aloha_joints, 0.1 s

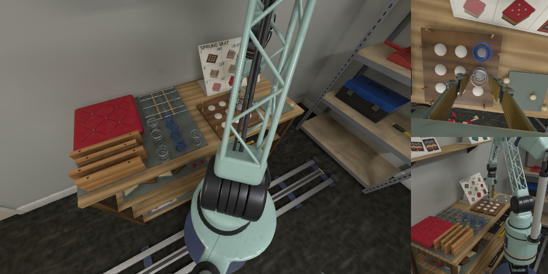R joints 72 29 125 0 26 -40, 216 -567 101, 0 0 -100, -53 -85 0, 63. Torso joints 108. Base. Head -58 54. Camera 19 148 687, 31 -50 -81, -85 -53 0
[1.254, 0.503, 2.189, 0.002, 0.452, -0.697, 0.36, 0.108, 0.000, 0.000, 0.000, -1.012, 0.944]

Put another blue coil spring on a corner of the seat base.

[1.254, 0.500, 2.189, 0.002, 0.454, -0.697, 0.36, 0.108, 0.000, 0.000, 0.000, -1.011, 0.944]
